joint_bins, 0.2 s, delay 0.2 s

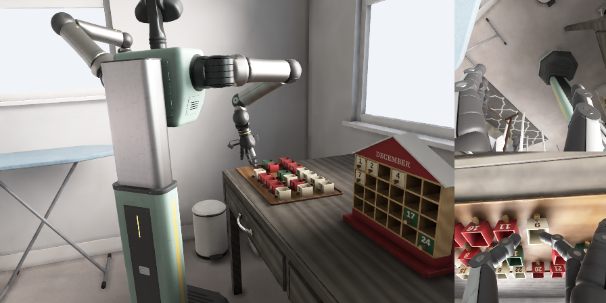R joints 91 36 -119 119 -74 -21 134, 426 -219 870, 11 -18 -98, 78 63 -2, 28, tips 0 -24 145, 23 101 131, 0 22 147, -23 101 131. L joints 8 132 0 125 -70 39 -141, 360 432 1196, 0 0 -100, 0 -100 0, 126, tips 0 76 145, 23 -74 147, 0 -74 147, -23 -74 147. Torso joints 795. Base. Camera -964 -727 1303, 88 41 -24, 41 -91 -5

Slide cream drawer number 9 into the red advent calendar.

127 127 128 126 128 128 128 58 128 128 128 128 128 128 128 128 128 128 128 128 128 128 127 128 128 128 127 255 128 128 128 128 128 128 128 128 128 128 128 128 128 128 128 128
